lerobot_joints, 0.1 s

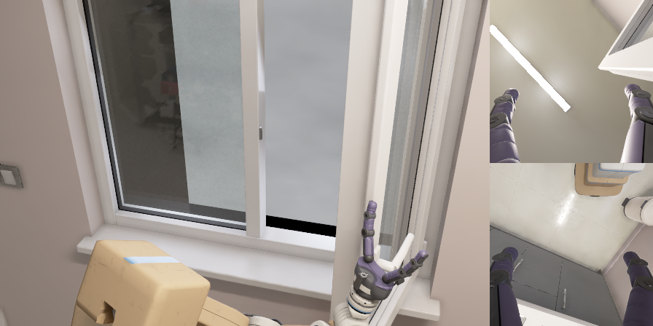R joints 145 32 -128 110 -71 40 69, 358 -282 1360, 0 0 -100, 0 100 0, 126, tips 0 -74 146, 0 74 147. L joints 58 -13 -35 77 34 26 -113, 508 70 1736, 28 0 96, -27 96 8, 126, tips 0 75 146, 0 -74 147. Torso joints 766. Camera 143 -685 2342, 10 86 -50, 99 -13 -3
{"right_j1.pos": 144.7, "right_j2.pos": 32.1, "right_j3.pos": -127.7, "right_j4.pos": 109.6, "right_j5.pos": -71.4, "right_j6.pos": 40.2, "right_j7.pos": 68.8, "right_grip.pos": 100, "right_thumb_x.pos": 0.0, "right_thumb_y.pos": -74.4, "right_thumb_z.pos": 146.1, "right_index_x.pos": 0.0, "right_index_y.pos": 73.6, "right_index_z.pos": 146.7, "left_j1.pos": 58.4, "left_j2.pos": -13.4, "left_j3.pos": -35.2, "left_j4.pos": 77.0, "left_j5.pos": 34.2, "left_j6.pos": 25.7, "left_j7.pos": -113.0, "left_grip.pos": 100, "left_thumb_x.pos": 0.0, "left_thumb_y.pos": 74.5, "left_thumb_z.pos": 146.0, "left_index_x.pos": 0.0, "left_index_y.pos": -74.1, "left_index_z.pos": 146.5, "t1.pos": 766.1}

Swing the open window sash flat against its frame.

{"right_j1.pos": 144.7, "right_j2.pos": 32.1, "right_j3.pos": -127.7, "right_j4.pos": 109.7, "right_j5.pos": -71.4, "right_j6.pos": 40.3, "right_j7.pos": 68.9, "right_grip.pos": 100, "right_thumb_x.pos": 0.0, "right_thumb_y.pos": -74.4, "right_thumb_z.pos": 146.1, "right_index_x.pos": 0.0, "right_index_y.pos": 73.6, "right_index_z.pos": 146.8, "left_j1.pos": 59.5, "left_j2.pos": -12.7, "left_j3.pos": -32.5, "left_j4.pos": 73.8, "left_j5.pos": 32.0, "left_j6.pos": 24.0, "left_j7.pos": -108.7, "left_grip.pos": 100, "left_thumb_x.pos": 0.0, "left_thumb_y.pos": 74.6, "left_thumb_z.pos": 146.0, "left_index_x.pos": 0.0, "left_index_y.pos": -74.1, "left_index_z.pos": 146.5, "t1.pos": 766.1}
